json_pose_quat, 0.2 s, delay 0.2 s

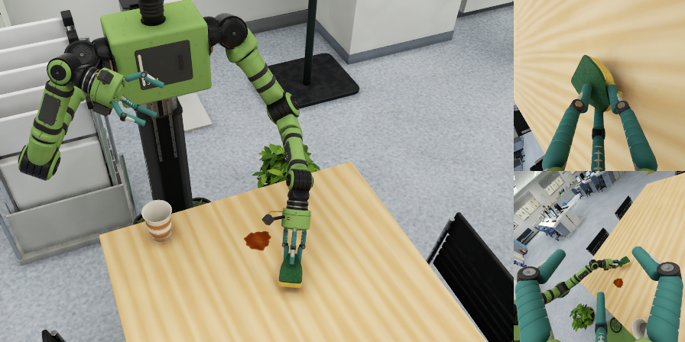R 414 -92 1281, 58 75 -31, 79 -61 0, 102. L 601 201 776, 62 -35 -70, -73 -58 -36, 30. Camera 1465 -255 2105, -66 26 -71, 37 93 0
{"right": {"position": [0.414, -0.092, 1.281], "rotation": [0.259, -0.726, -0.358, -0.527], "gripper": 0.102}, "left": {"position": [0.601, 0.201, 0.776], "rotation": [0.001, -0.800, 0.459, -0.387], "gripper": 0.030}}

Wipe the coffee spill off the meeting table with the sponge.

{"left": {"position": [0.583, 0.203, 0.781], "rotation": [0.001, -0.799, 0.461, -0.385], "gripper": 0.028}}
